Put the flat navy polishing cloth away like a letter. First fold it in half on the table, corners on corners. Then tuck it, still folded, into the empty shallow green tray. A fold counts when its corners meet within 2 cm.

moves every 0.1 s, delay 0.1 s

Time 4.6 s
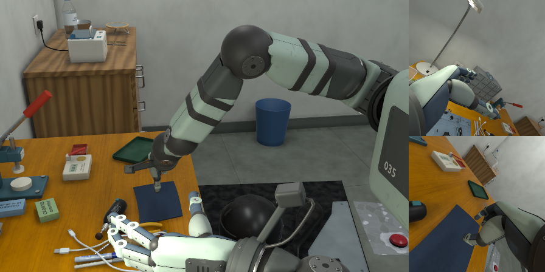C526 R470644478494599514479485597026t513513604i512566605m505537562r491534556e518546427 L484573351456497590590497544080t513510603i518411604m503411605r489410602e568537283

R503513496492501497500
R503517495490501496500
R502515497492500497500
R502512499496500498500
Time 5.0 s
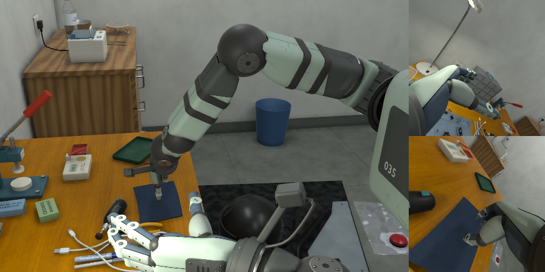C526 R471650475499600502480498598026t513513604i512566605m505537562r491534556e517547431 L484573351456497590590497544080t513510603i518411604m503411605r489410602e568537283

R502509499
R501507499
R501505500
R501503501
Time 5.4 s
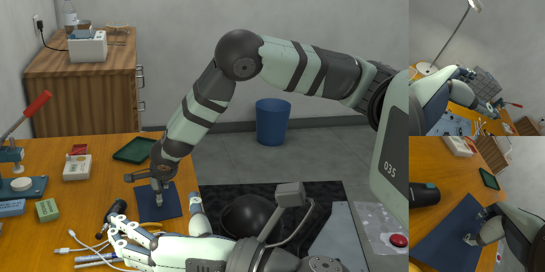C526 R471654475500600500480500598026t513513604i512566605m505537562r491534556e516549433 L484573351456497590590497544080t513510603i518411604m503411605r489410602e568537283

hold
hold
R501500502t500505500i500497500
R500499503t500506500i500495500
R500499504
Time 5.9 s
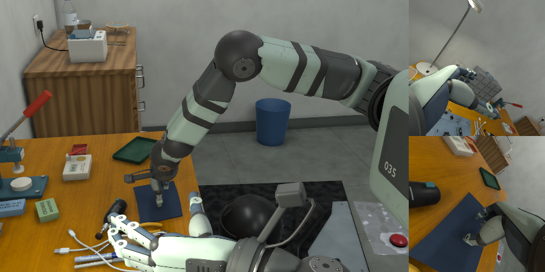C526 R471654475500600500480500598024t513514604i512564605m505537562r491534556e516550433 L484573351456497590590497544080t513510603i518411604m503411605r489410602e568537283

R500500503t500505500i500496500
R500500503t500504500i500496500
R500499503t500504500
R500500504t500504500i500496500
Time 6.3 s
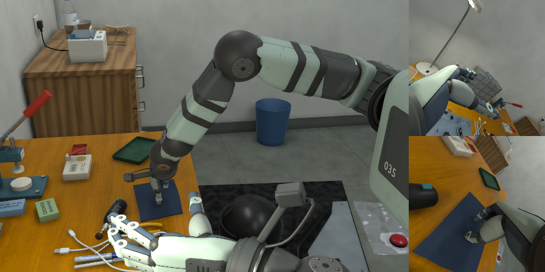C526 R471654476500600500480500598016t513519605i513559605m505537562r491534556e516550434 L484573351456497590590497544080t513510603i518411604m503411605r489410602e567537283

Rt500504500i500496500
R501500503t500504500
R501500504t500505500i500496500
R500500504t500505500i500496500
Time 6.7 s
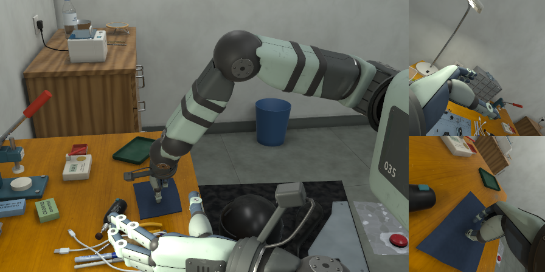C526 R470654477500600500480500598010t513523605i513556605m505537562r491534556e515550435 L484573351456497590590497544080t513510603i518411604m503411605r489410602e568537283

R500500503t500505500i500496500
R500500503t500505500i500496500
R500500504t500505500i501496500
R501500504t500505500i501496500
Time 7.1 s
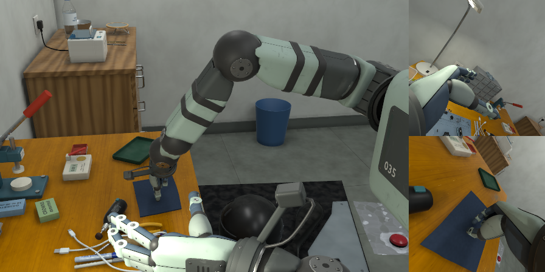C526 R470654479500600500480500598003t513528605i513551605m505537562r491534556e515550435 L484573351456497590590497544080t513510603i518411604m503411605r489410602e568537283

R501500504t500505500i501496500
R500500503t500505499i500496500
R500500503t500506499i500496500
Rt500505500i500496500
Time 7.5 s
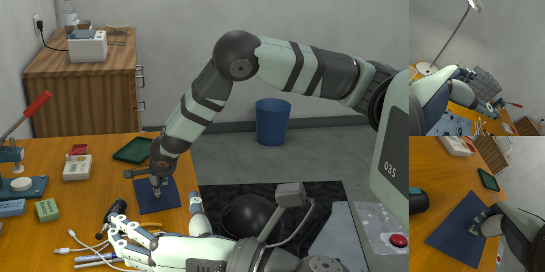C526 R470654480500600500480500598000t513534605i514547605m505537562r491534556e515550436 L484573351456497590590497544080t513510603i518411604m503411605r489410602e567537283

Ri501495499
Rt500505500i501495499
R501500501t500506499i501495499
hold
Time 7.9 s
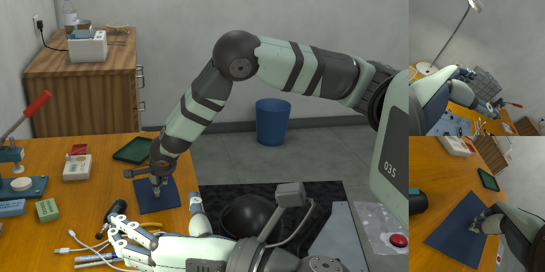C526 R470654480500600500480500598000t513536606i514545606m505537562r491534556e515550436 L484573351456497590590497544080t513510603i518411604m503411605r489410602e567537283

R501499501i501494498
R501496501501500501500t500508498r500500499
R501492501502500501500t501510497i501493498m500500498r500500498
R500487500504500501500t501510497m500500497r500500497
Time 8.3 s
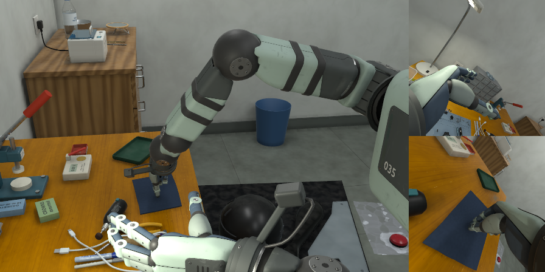C526 R470653481500600501480499598000t512536606i514545606m505537562r491534555e515550436 L484573351456497590590497544080t513510603i518411604m503411605r489410602e568537283

R500484500505500501500
R501485500504500501500m500500497r500500498
R501489500503500501500t500500499i500497499m500500499
Rm500500501r500500501
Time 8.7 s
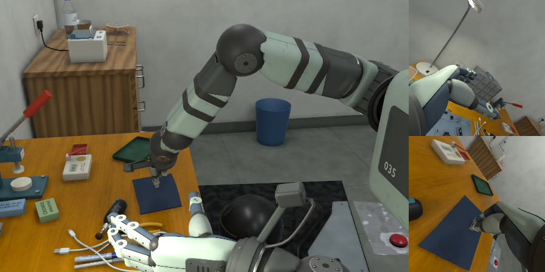C526 R470647481498600507480492598000t512537605i514545606m505537559r491534553e517547433 L484573351456497590590497544080t513510603i518411604m503411605r489410602e568537283

R501498501m500500503r500500502
Rt501504499i500496499
Rt501505498m500500501
hold
hold
